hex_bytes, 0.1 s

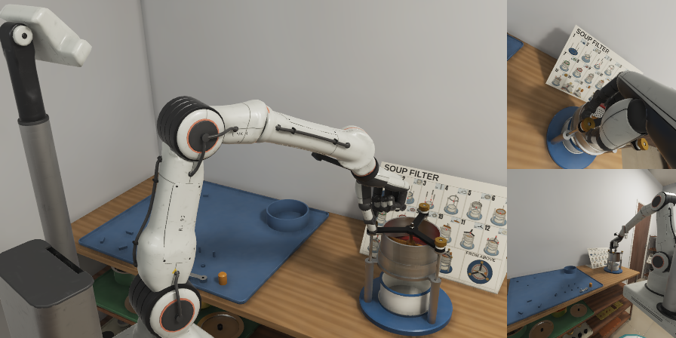R 279 763 1278, 0 100 -1, 70 1 71, 4, tips 8 47 177, 35 80 178, 9 63 99, -14 59 88, -31 58 80. Base. Camera 1036, -2 42 91, 100 4 0

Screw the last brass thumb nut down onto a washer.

800800800800800800FFF80F80C7F27ED8037FE800800800800800800800800800800800800
